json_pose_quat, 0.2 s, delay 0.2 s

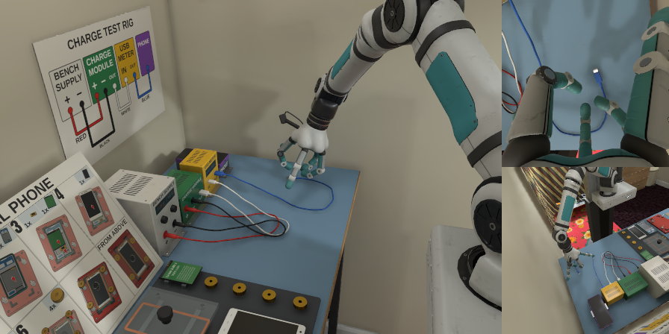R 510 -486 40, 33 11 -94, -89 -30 -34, 29, tips 0 -22 133, 111 -36 131, 13 18 133, -13 18 133, -113 -36 129. Base. Camera 272 520 647, 30 -81 -50, -94 -33 -4
{"arm": {"position": [0.510, -0.486, 0.040], "rotation": [0.142, -0.801, 0.573, -0.101], "gripper": 0.029, "thumb": [0.000, -0.022, 0.133], "index": [0.111, -0.036, 0.131], "middle": [0.013, 0.018, 0.133], "ring": [-0.013, 0.018, 0.133], "little": [-0.113, -0.036, 0.129]}, "base": [0.000, 0.000, 0.000]}

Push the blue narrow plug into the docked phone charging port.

{"arm": {"position": [0.522, -0.502, 0.013], "rotation": [0.136, -0.765, 0.620, -0.112], "index": [0.113, -0.037, 0.130], "middle": [0.013, 0.018, 0.132]}}
